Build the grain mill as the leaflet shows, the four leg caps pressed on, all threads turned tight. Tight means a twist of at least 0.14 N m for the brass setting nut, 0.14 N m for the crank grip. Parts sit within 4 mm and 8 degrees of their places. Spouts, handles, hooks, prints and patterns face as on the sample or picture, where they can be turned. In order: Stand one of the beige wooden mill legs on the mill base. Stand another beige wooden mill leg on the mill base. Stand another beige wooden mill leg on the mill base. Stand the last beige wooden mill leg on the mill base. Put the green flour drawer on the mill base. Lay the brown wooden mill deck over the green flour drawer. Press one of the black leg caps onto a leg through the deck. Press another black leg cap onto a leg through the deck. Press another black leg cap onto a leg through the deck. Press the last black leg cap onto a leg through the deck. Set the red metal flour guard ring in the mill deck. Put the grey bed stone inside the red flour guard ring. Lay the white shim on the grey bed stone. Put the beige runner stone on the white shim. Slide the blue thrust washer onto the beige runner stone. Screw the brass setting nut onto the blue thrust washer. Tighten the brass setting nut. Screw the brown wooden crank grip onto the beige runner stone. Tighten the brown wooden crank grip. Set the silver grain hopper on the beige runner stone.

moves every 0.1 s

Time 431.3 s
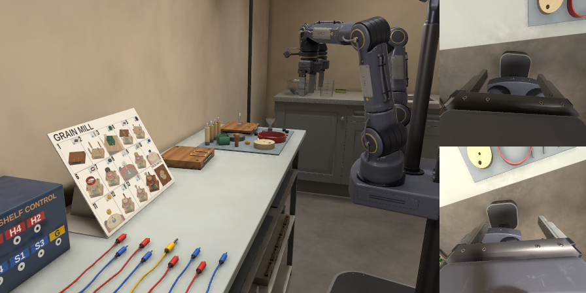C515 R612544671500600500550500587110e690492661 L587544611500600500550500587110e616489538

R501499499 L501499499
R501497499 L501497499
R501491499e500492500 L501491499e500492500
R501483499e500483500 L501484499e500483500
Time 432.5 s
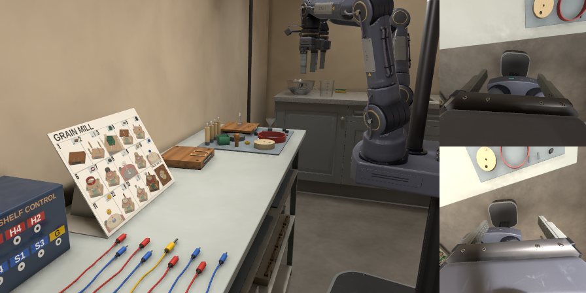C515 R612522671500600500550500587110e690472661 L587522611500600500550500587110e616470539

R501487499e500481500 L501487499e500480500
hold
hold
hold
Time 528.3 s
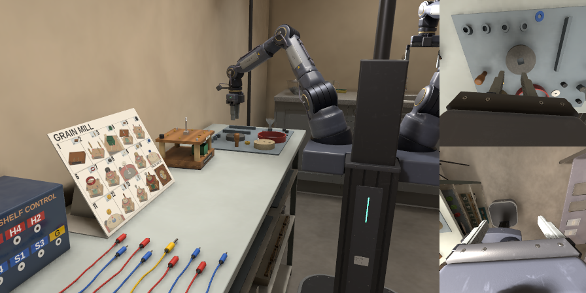C515 R720520654500600500594500466110e724467576 L522587704500600499545501589036e575488663

L541504534
L542504535500502500500
L542504536500502500500
L540504536
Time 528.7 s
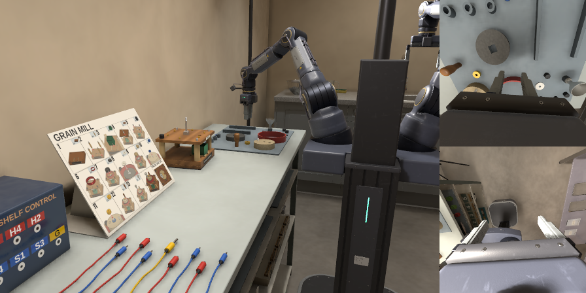C515 R720520654500600500594500466110e724467576 L539589720500600500547501588036e584491668

L540504536501502499500
L540505537
L535509534500501500500
L531516531500502500500
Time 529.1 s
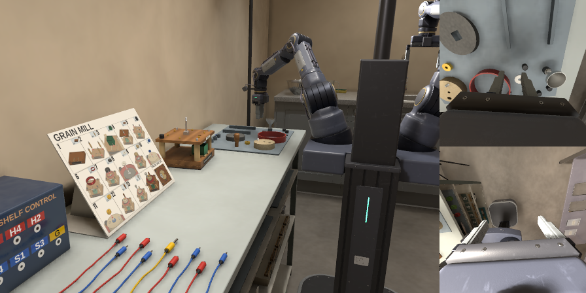C515 R720520654500600500594500466110e724467575 L556592736500600500549500587036e591498675

L521527520
L511534510
L504530503
L500520500
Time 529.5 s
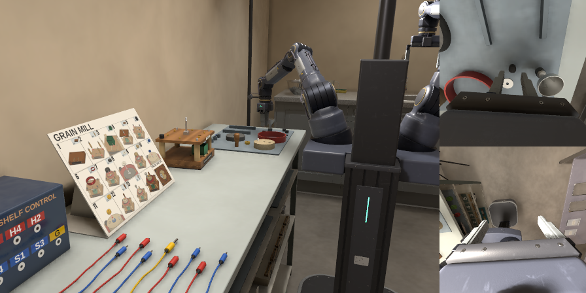C515 R720520654500600500594500466110e724467575 L562605742500600499550500586036e593507681

L500508499
hold
hold
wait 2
L499499498
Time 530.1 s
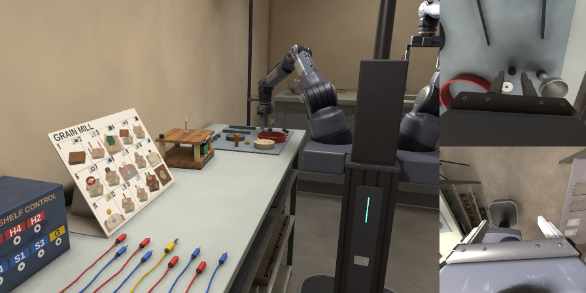C515 R720520654500600500594500466110e724467575 L562607742500600500550500586036e593508682

hold
hold
hold
L500502499
L500506499
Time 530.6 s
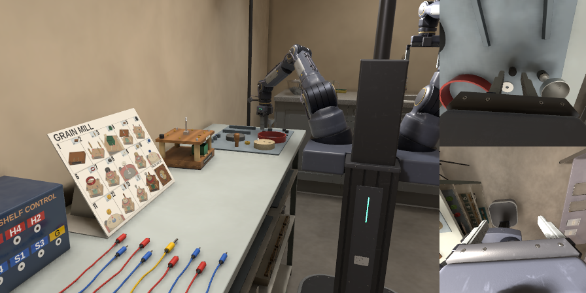C515 R720520654500600500594500466110e724467575 L561608742500600500550500586036e592508682

L500510498
L500511499
L500509499
L500507499
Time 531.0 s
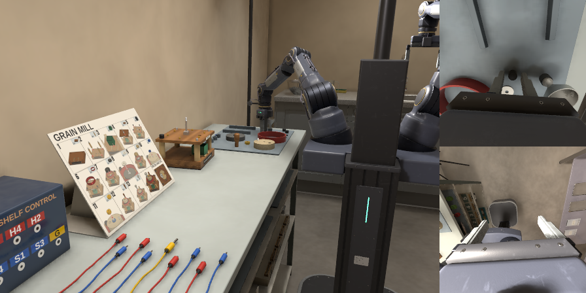C515 R720520654500600500594500466110e724467575 L561613742500600500550500586036e592511683

hold
hold
L501499499500500500473
hold
L500499499
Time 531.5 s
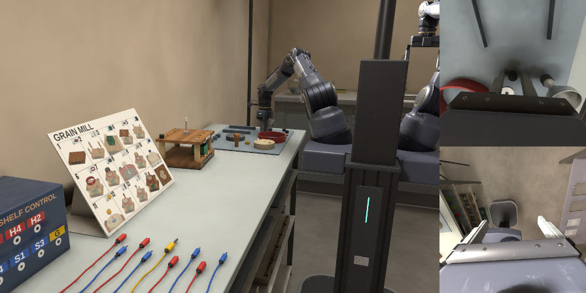C515 R720520654500600500594500466110e724467575 L562614741500600500550500586036e592512683

hold
hold
hold
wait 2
L500492499
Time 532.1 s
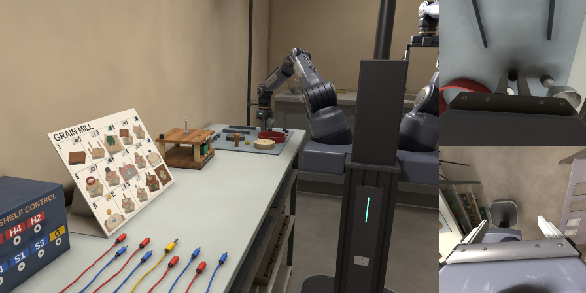C515 R720520654500600500594500466110e724467575 L561613741500600500550500586019e592512683

L500484499e505493497
L499474497
L497468492
L490468481
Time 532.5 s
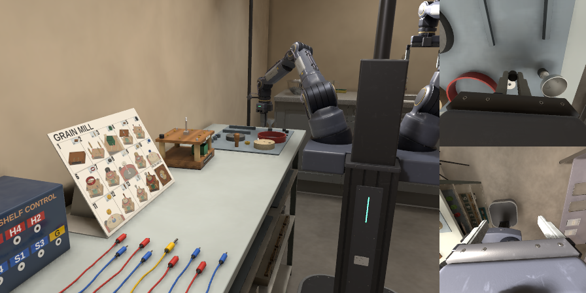C515 R720520654500600500594500466110e724467575 L560602739500600500550500586019e593506681

L484474470
L478482461
L475489456500501500500
L474492454
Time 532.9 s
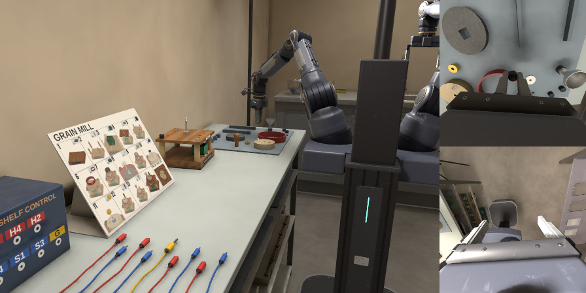C515 R720520654500600500594500466110e724467575 L551595723500600500551499586019e589493671

L474492453
L473492452
L474492453500501500500
L474492454
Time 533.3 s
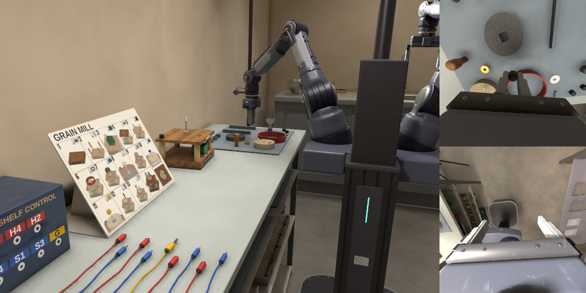C515 R720520654500600500594500466110e724467576 L539592702500600501552499585019e582484661

L474491454
L474492454499501501500e489488479
L474492453e490490479
L474492453e488491478
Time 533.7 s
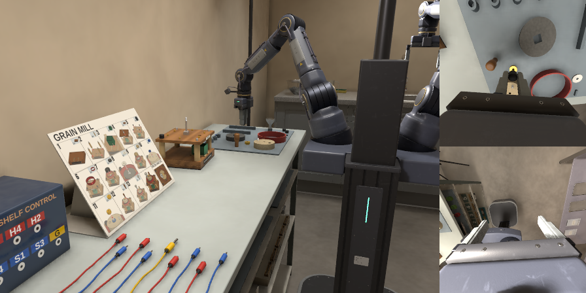C515 R720520654500600500594500466110e724467576 L528589683500600500553500585019e576478651

L474491453500501500500e487492478
L473492453
L473492453
L474492454
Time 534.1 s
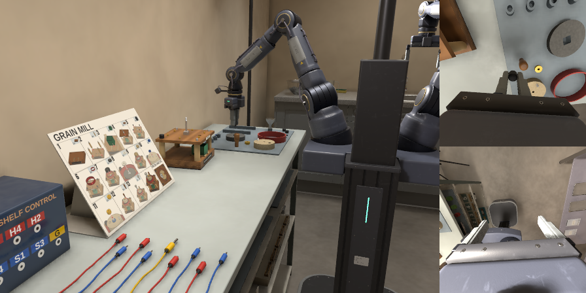C515 R720520654500600500594500466110e724467576 L516586663500600500554500584019e571475641

L474492454500501500500
L474492452
L474492453
L474492453
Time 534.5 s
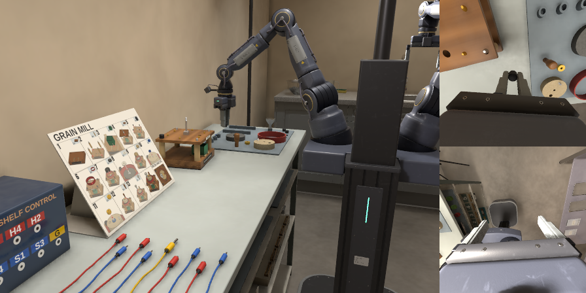C515 R720520654500600500594500466110e724467576 L505583643500600500554500584019e566474636

L474492454499501500500
L474492454
L474492453500501500500
L474493453
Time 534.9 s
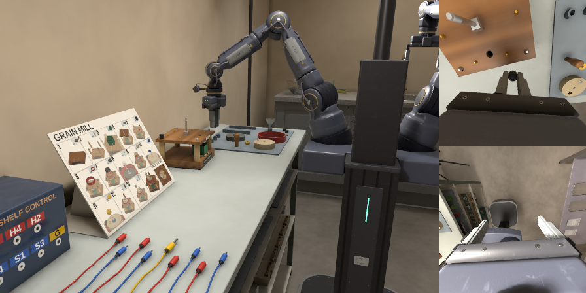C515 R720520654500600500594500466110e724467576 L494579623500600500555500583019e559477635

L473493452500501501500
L474493453
L475493455
L478495461
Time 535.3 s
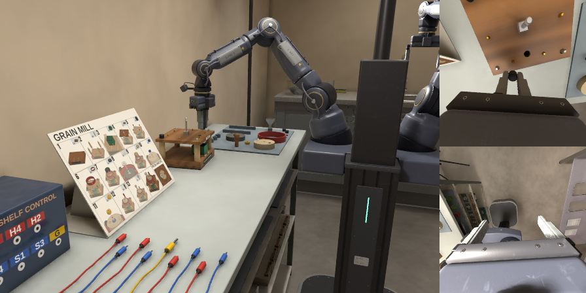C515 R720519654500600500594500466110e724467576 L484577606500600500556500583019e549484633

L483498468500501500500
L490504481
L496509492
L500507497
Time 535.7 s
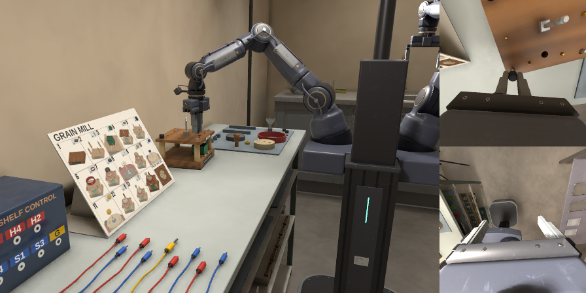C515 R720519654500600500594500466110e724467576 L479579597500600500557500582019e542489631

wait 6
L501500500
hold
hold
hold
L501502499
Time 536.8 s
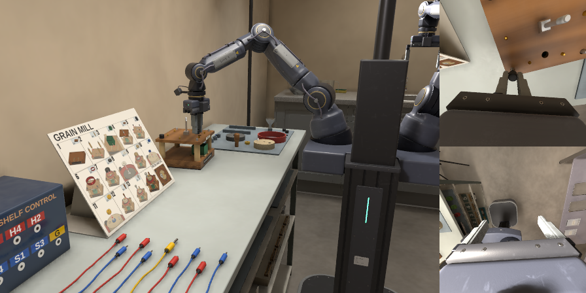C515 R720519654500600500594500466110e724467576 L479580597500600500557500582019e542489631

L501506499
L501509499
L501509499
L500507499
